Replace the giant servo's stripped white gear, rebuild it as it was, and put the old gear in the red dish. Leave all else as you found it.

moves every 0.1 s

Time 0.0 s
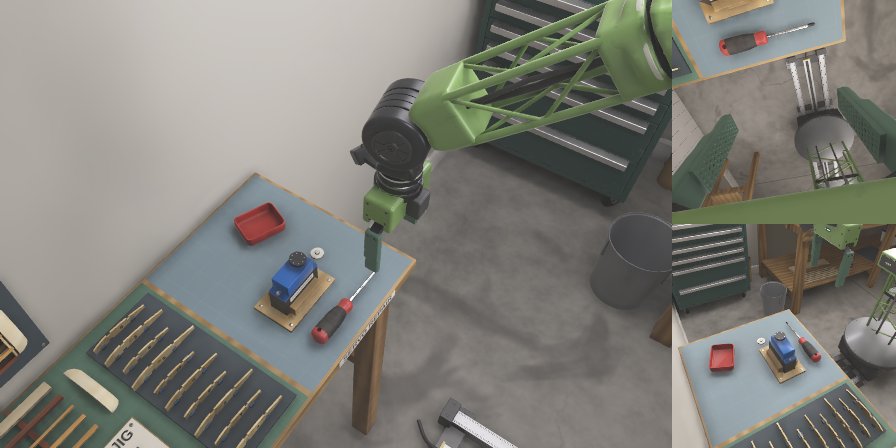C552 R522697393500600500557500582104e609568353

hold
B503500506
B511500521
B521500539
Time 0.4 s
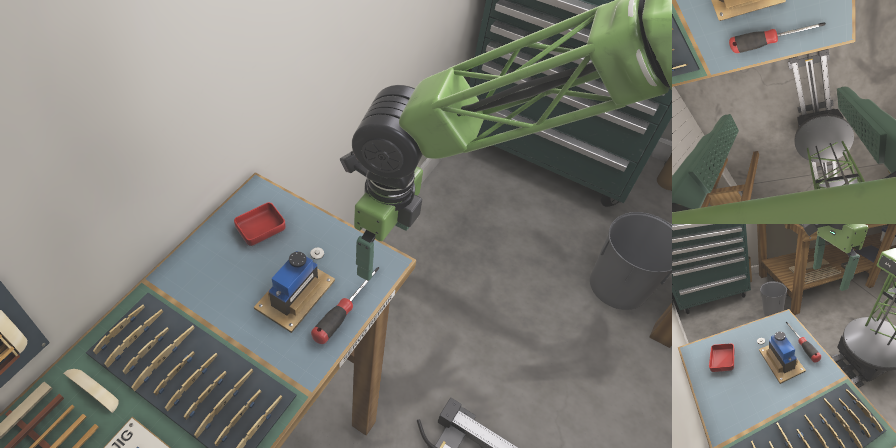C552 R516697387500600500554500584104e606568352

B528499552
B531498557
B529497553
B522497542
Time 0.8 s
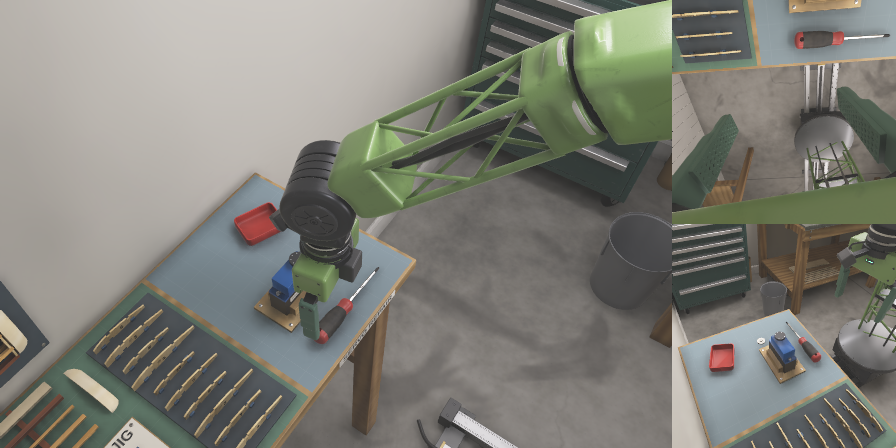C552 R495697363500600500540500592104e590568343

B512498524
hold
hold
hold
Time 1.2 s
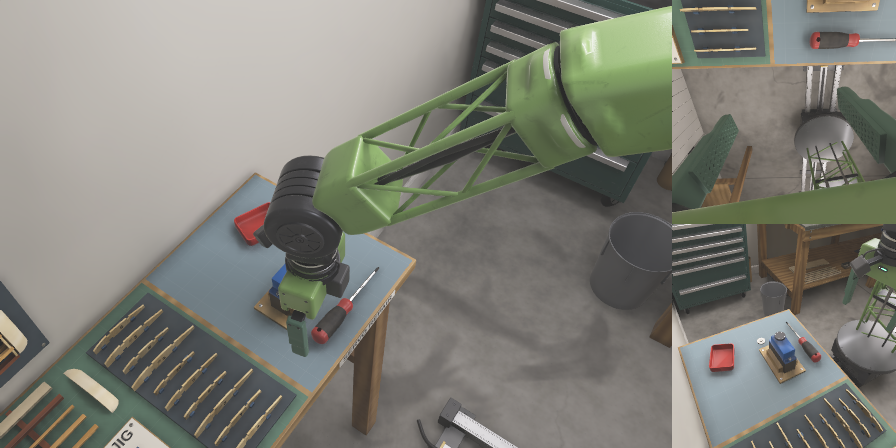C552 R493697359500600500537500593104e586568340

hold
hold
hold
R499501505500496500460
R497502512500491500460
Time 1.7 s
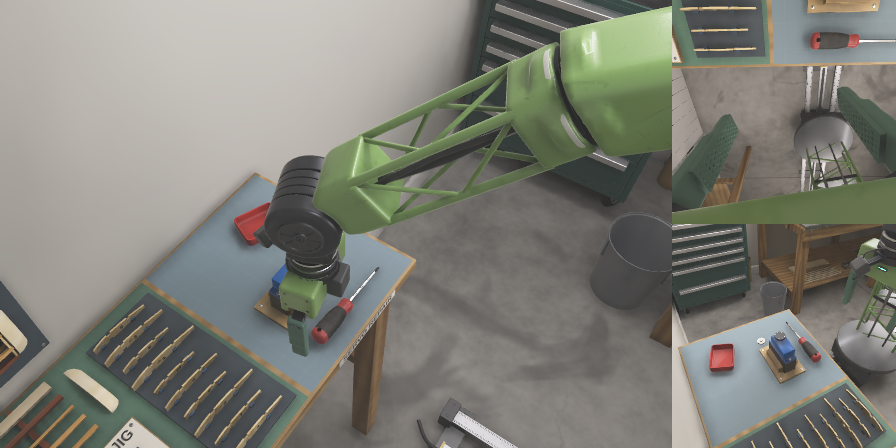C552 R493697360500600500535500594104e586568341

R495504522500483500460
R493505531500475500460
R492506538500470500500
R491507541500468500500
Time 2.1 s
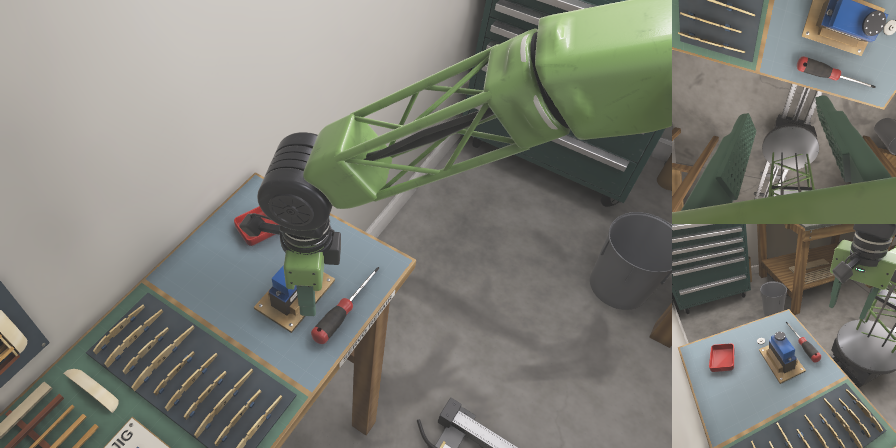C552 R490699372500600500501500600055e583571348

R491507542500467500500
R491507542500467500500
R491508541501467500500
R491507541501467500500
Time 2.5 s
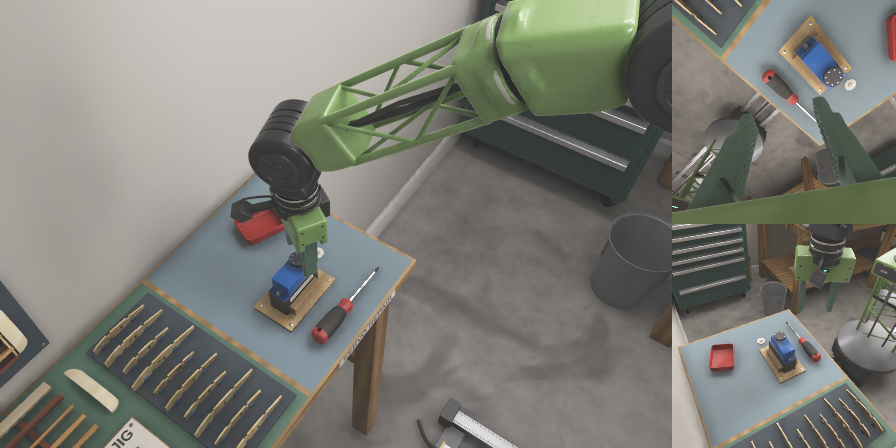C552 R486702391500600500453500588056e578577358

R491506539500469500500
R492507535500473501500
R494510526500480501500
R496514517501486500500
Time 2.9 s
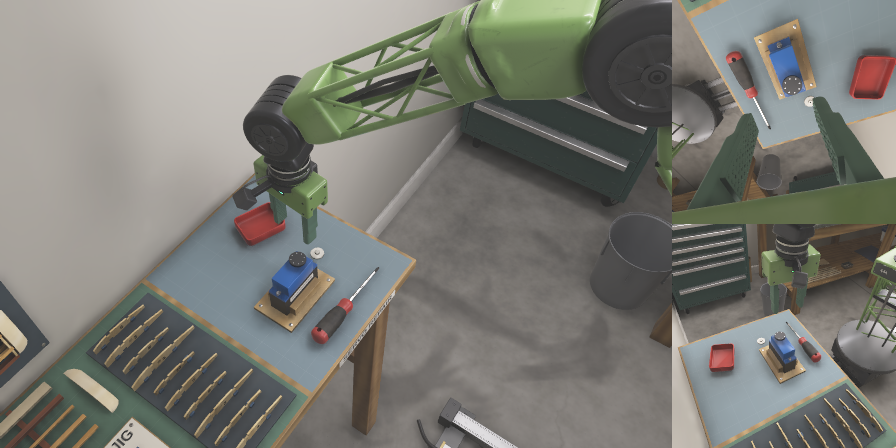C552 R482705405500600499422500563056e574583367

R498522509501492500500
R499527503
R500523501
R500516500
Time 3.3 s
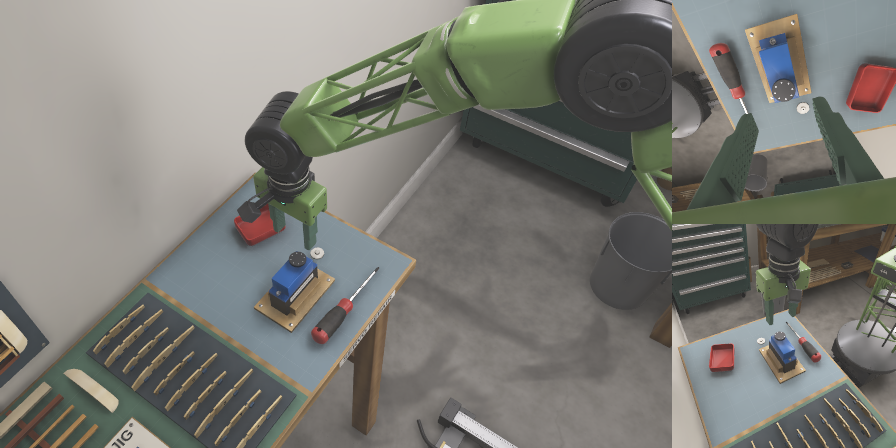C552 R482715408500600500418500557056e570587369

R500508500
R500502499
hold
hold
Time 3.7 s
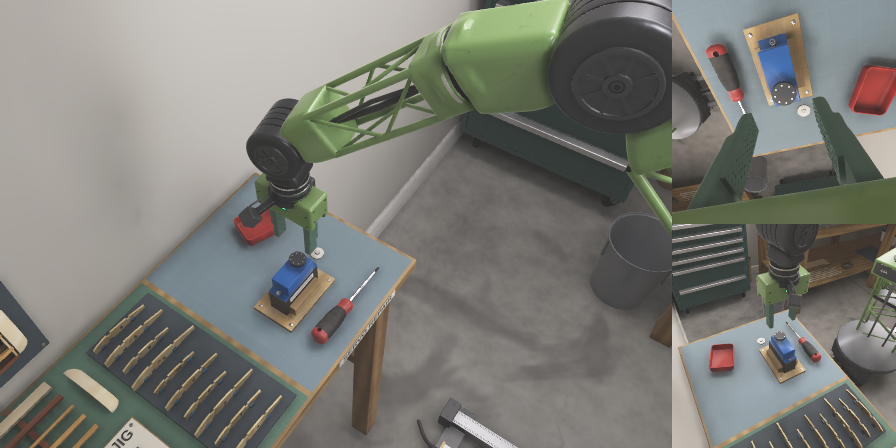C552 R482717408500600500418500557056e569588370

R500508500500500500488
R500517501
R500528501
R500534500
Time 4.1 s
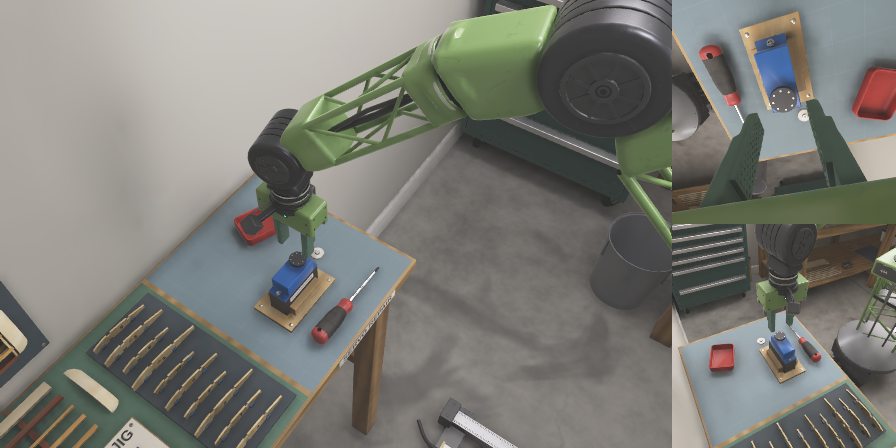C552 R482724408500600500418500557044e566591371

R500530500
R500519500
R501508500
hold
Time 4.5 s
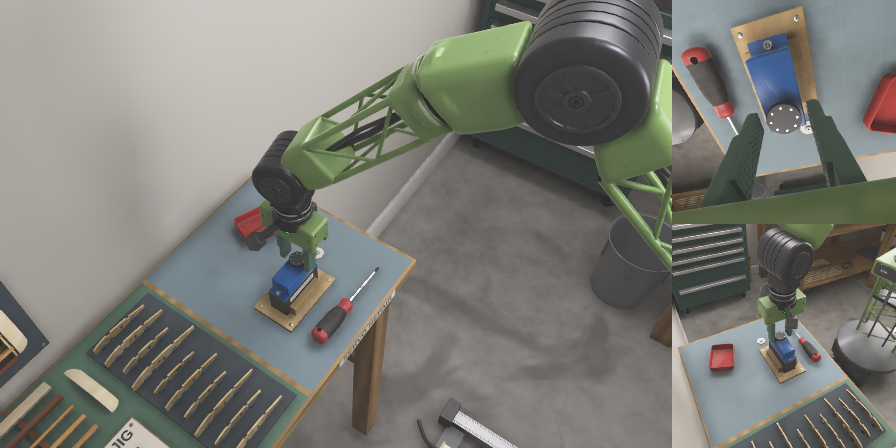C552 R482733408500600500418500557044e562595373

hold
R500500500500500500460
R500500500500500500460
R500500500500500500460
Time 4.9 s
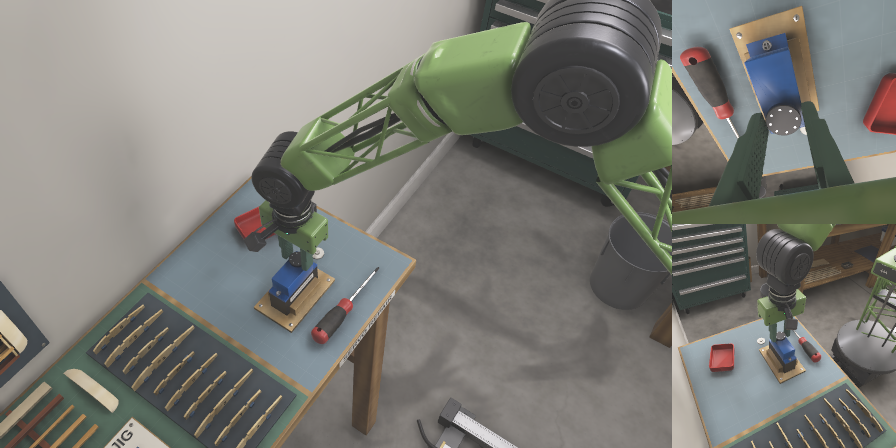C552 R482734408500600500418500557031e562595373

hold
hold
hold
hold
hold
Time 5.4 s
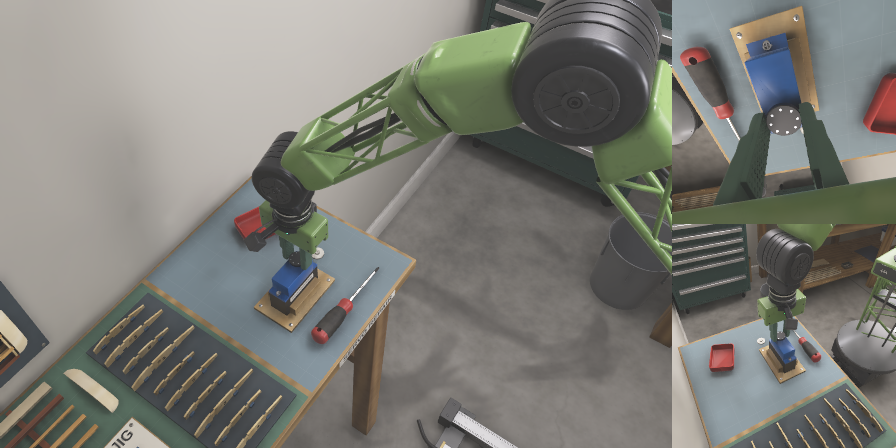C552 R482734408500600500418500557030e562595373

R500496500
R500491500
R500488500
R501488500
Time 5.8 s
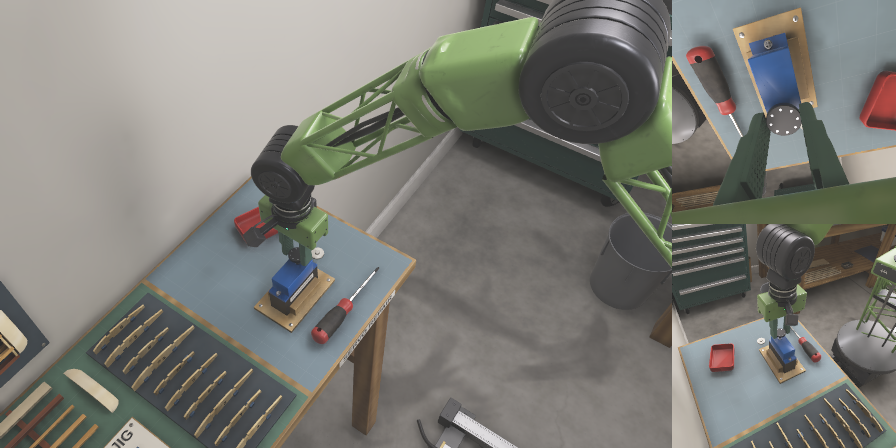C552 R482730408500600500418500557030e564593372

R504490503
R510493508
R520500516
R530507523
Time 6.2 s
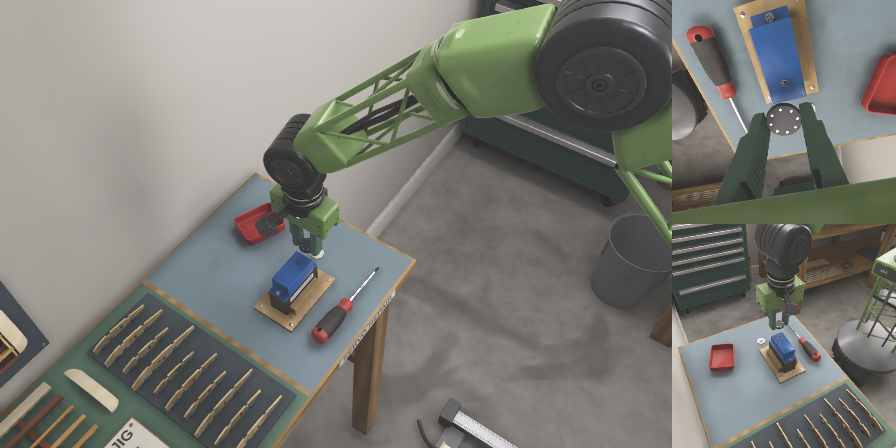C552 R488728413500600500418500557030e567591374

R533518527
R532528525
R529535522
R525536520
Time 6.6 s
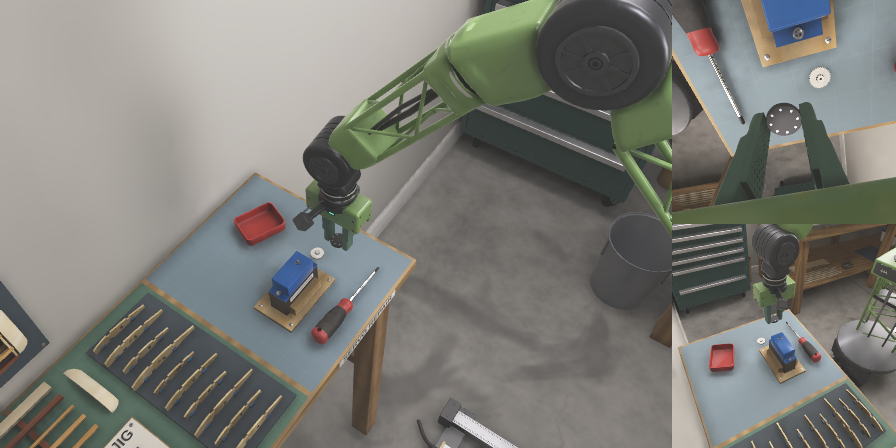C552 R502741423500600500418500557030e570592383

R516537513
R509536506
R503529502
R501519501500500500514
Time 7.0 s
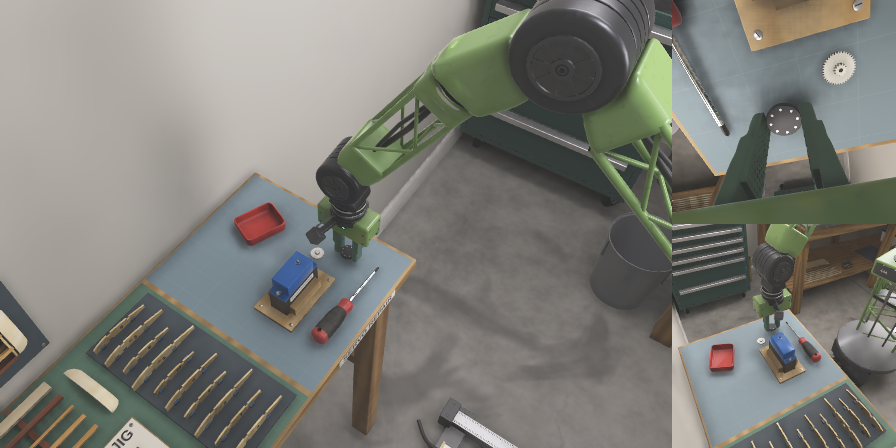C552 R505755426500600500418500557030e566599389

R500509500
hold
hold
hold
hold
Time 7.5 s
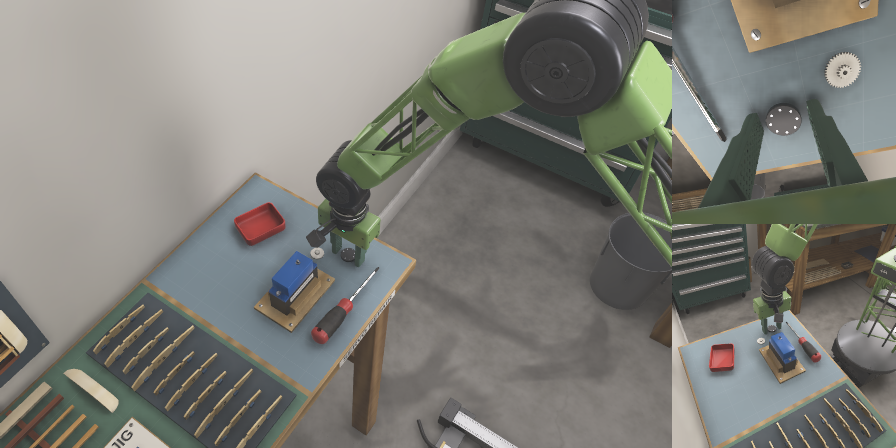C552 R505756426500600500418500557044e565601390

R500492500
R500481499
R499466495501500499500
R497456490503500498506
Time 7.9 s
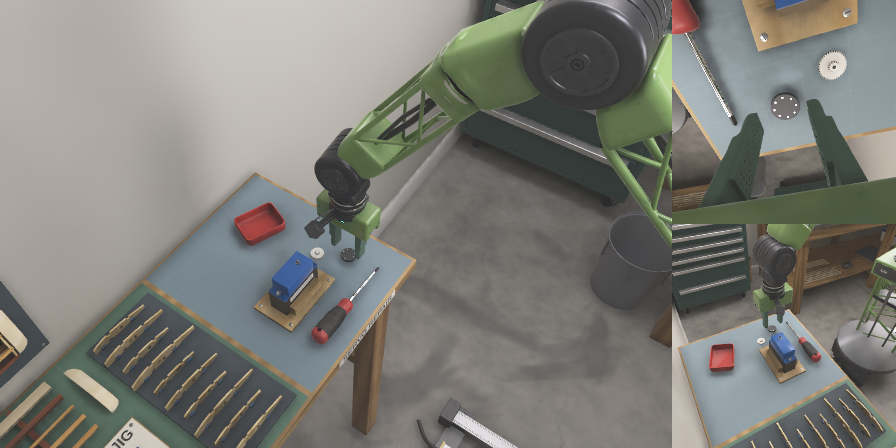C552 R505746425501600501418500557044e569596387

R496454483505500496500
R496458479506500495500
R494470476508500494500
R493480473511501492500
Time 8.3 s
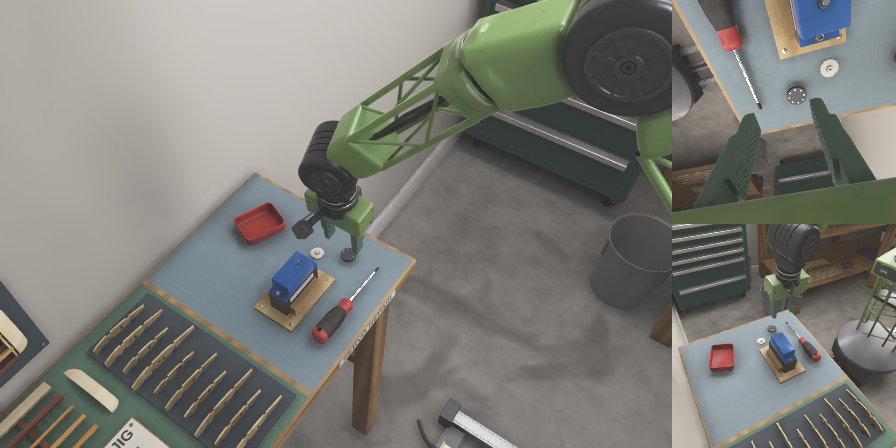C552 R503729415508599512418500558050e573586374

R492491467515501489500
R492498462518500487500
R493504462522500483500
R493508465526501481500
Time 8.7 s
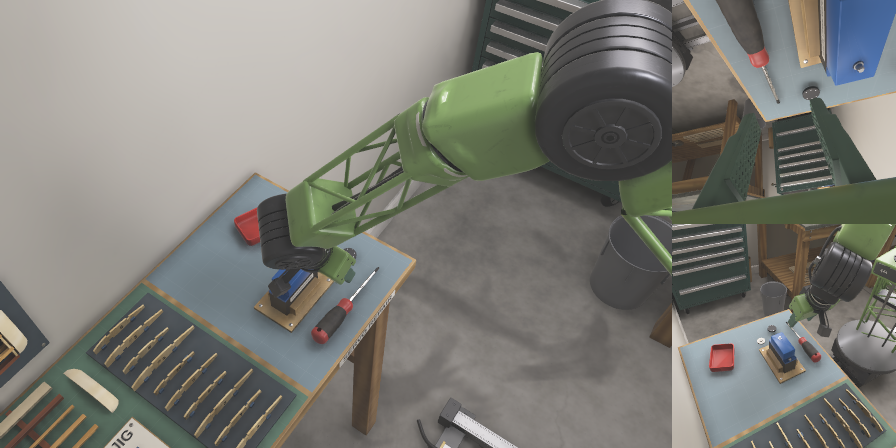C552 R500728401526590535419501558050e562589356

R493509468527500481500
R494507472525500482500
R496507479519500486500
R497508486512500491500
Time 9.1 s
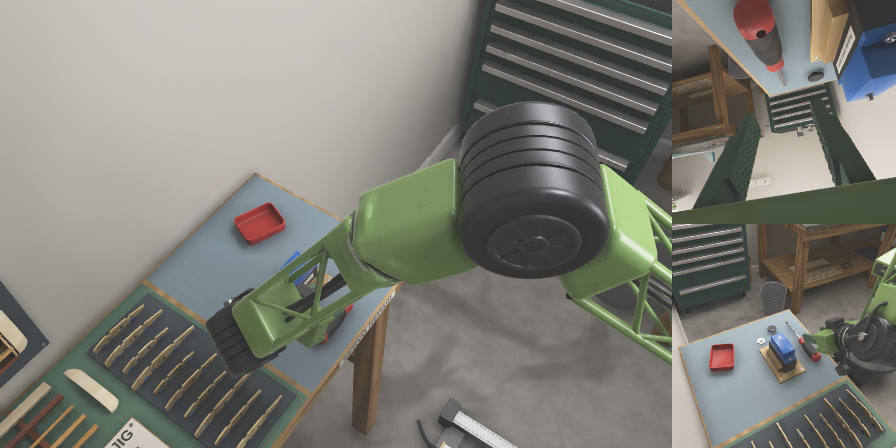C552 R497732389546561564419500558050e544604340

R500509494506501496500
R501512498502501498500
R501509501
hold
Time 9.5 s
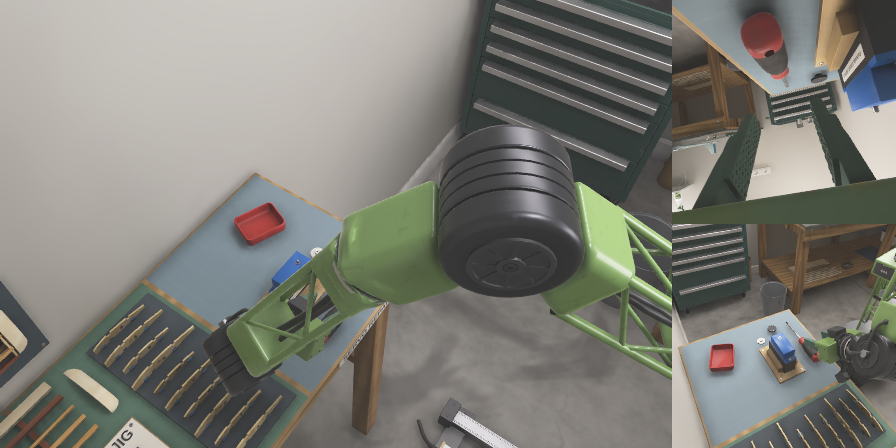C552 R497736388548558566419500559050e540610338

R500500500
hold
R500502500
R500508500
R500517500
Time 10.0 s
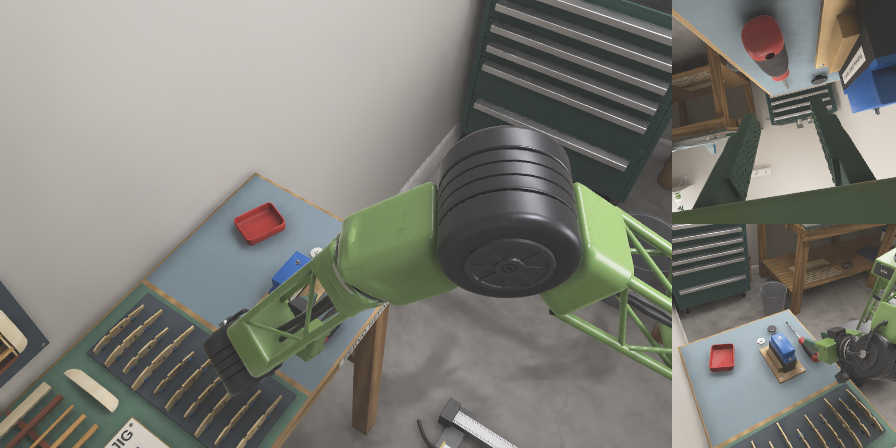C552 R497737388548558566419500559050e539611338

R500530500
R500538500
R500533500
R501521500
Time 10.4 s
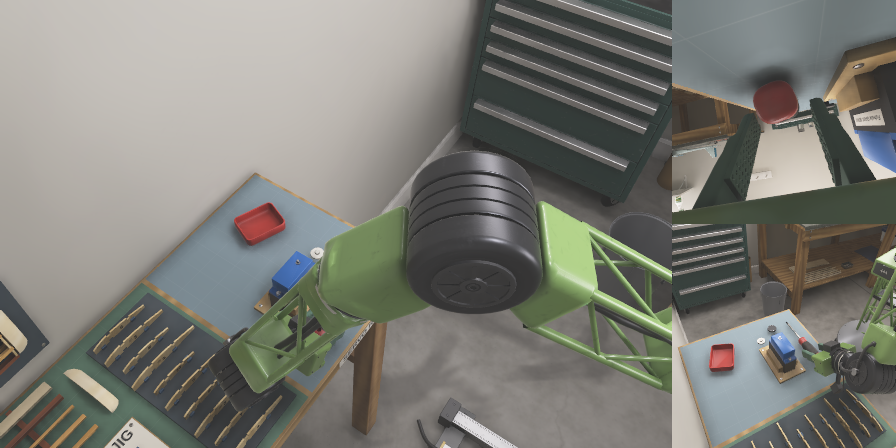C552 R497751388548558566419500559050e533620339

R501510500
hold
hold
R500499500500500500460
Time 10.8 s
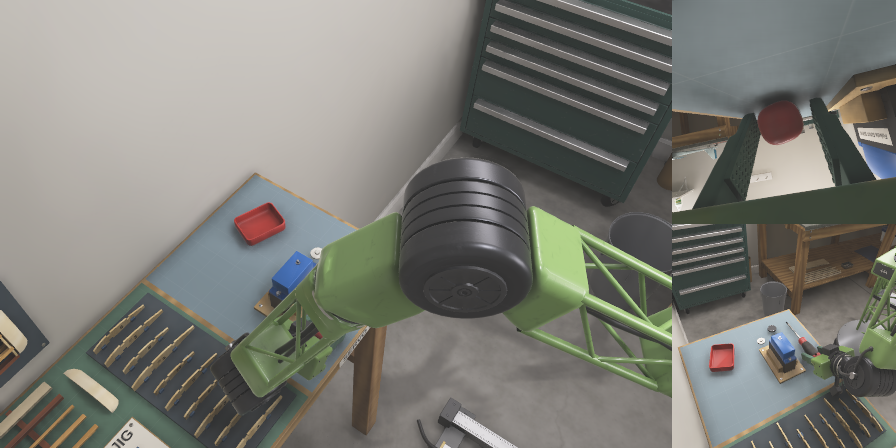C552 R497753388548558566419500559050e532621339

R500500500500500500460
R500500500500500500460
R500500500500500500464
hold
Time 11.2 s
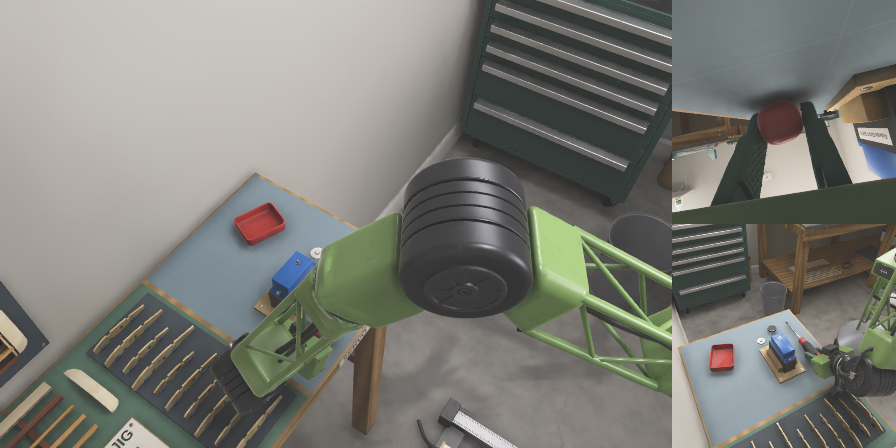C552 R497753388548558566419500559033e532621339

hold
hold
hold
R500493500498500502500
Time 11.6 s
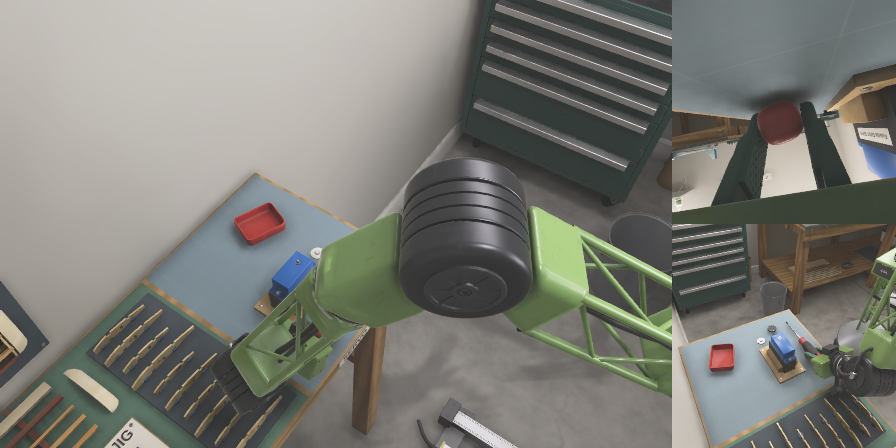C552 R497753388548558565419500559032e532621339

R500485500496500504500
R499476499491500507500
R497470496487500509500
R496464494481500513500
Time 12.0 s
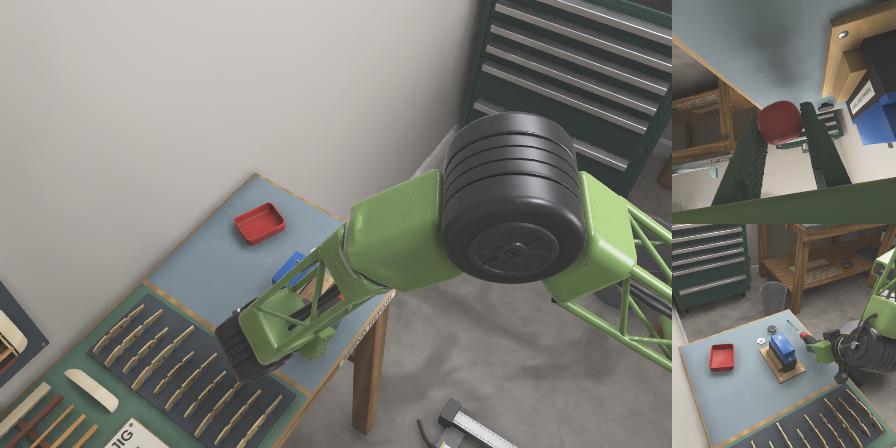C552 R497742387540573555419500559032e541609341

R494462492477500516500
R496462494474500518500
R498464497474500519500
R501468501475501518500
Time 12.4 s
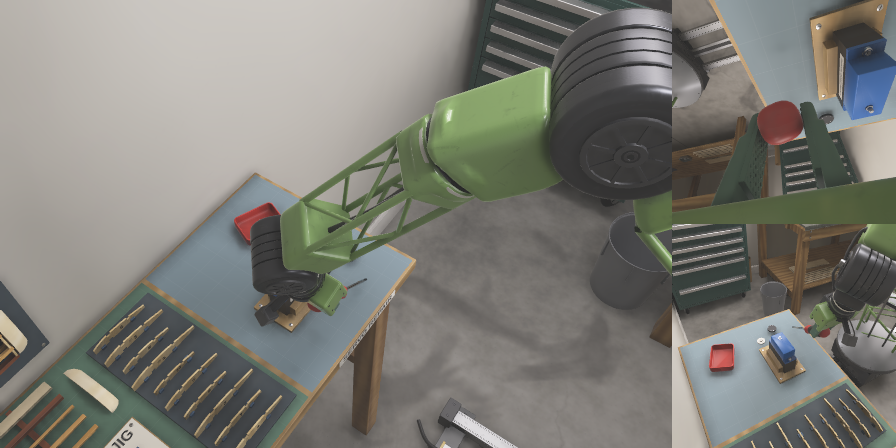C552 R495726384517596523419500559032e562587349

R502473503477501517500
R502478505479500516500
R505482507480500514500
R505485508481500513500
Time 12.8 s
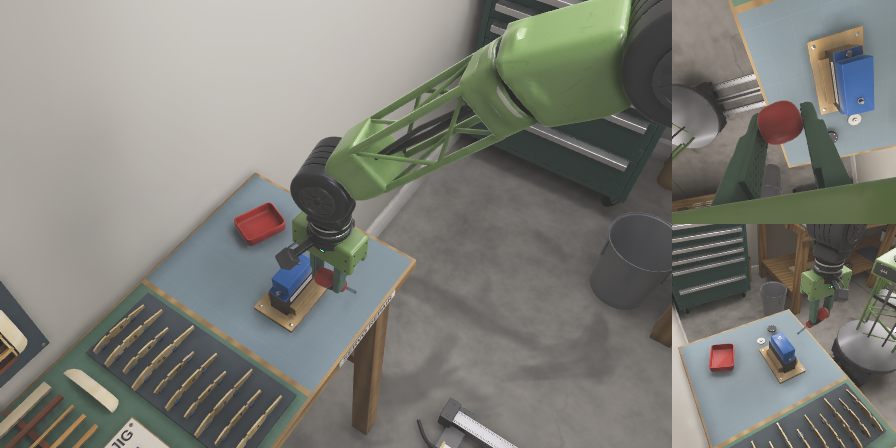C552 R497717387494600492419500559032e578577359

R506487508481500513500
R507490509481500514500
R507492510481500514500
R508495511480500514500
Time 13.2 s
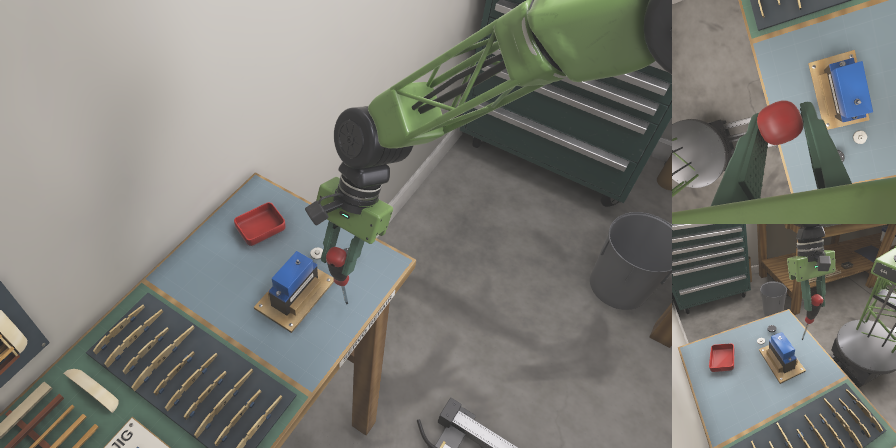C552 R500713391475590466419500559032e587574370

R509498512479500515500
R508501512481500514500
R506504509485500511500
R503508505491500506500
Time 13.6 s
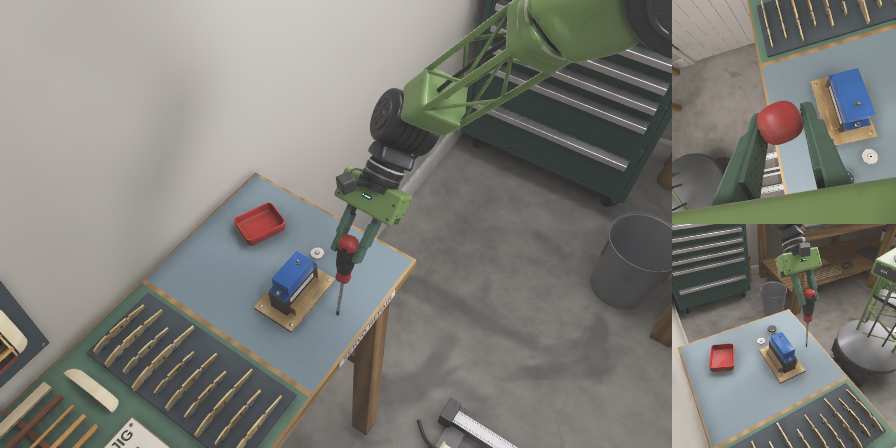C552 R502713395460573446420500559032e589578384

R502511502496500503500
R501510500500500500500
R501507501504500496500
R501505501509500493500
